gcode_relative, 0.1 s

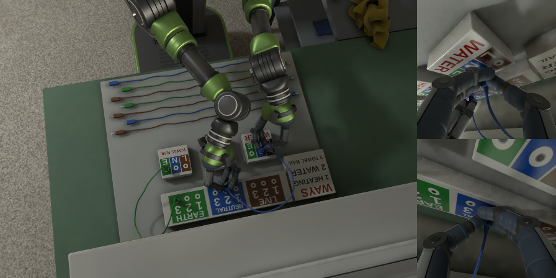R 778 -9 61, 61 8 -79, -40 89 -22, 0, tips 0 -8 143, 12 -3 141, -12 15 147. L 689 132 61, 54 -30 -78, 67 71 19, 0, tips 0 8 142, 12 2 141, -12 -15 147. Base. Camera 899 -114 992, -27 9 -96, 20 98 4

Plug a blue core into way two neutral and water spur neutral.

T1 G91 G1 X-2.8 Y-0.4 Z5.0 A0.0 B0.0 C0.0 S13.3
T1 M100 (thumb) 0.0 -1.9 0.5
T1 M100 (index) 0.0 2.8 1.0
T2 G91 G1 X-2.6 Y1.4 Z4.6 A0.0 B0.0 C0.0 S13.6
T2 M100 (thumb) 0.0 1.9 0.5
T2 M100 (index) 0.0 -3.3 1.4
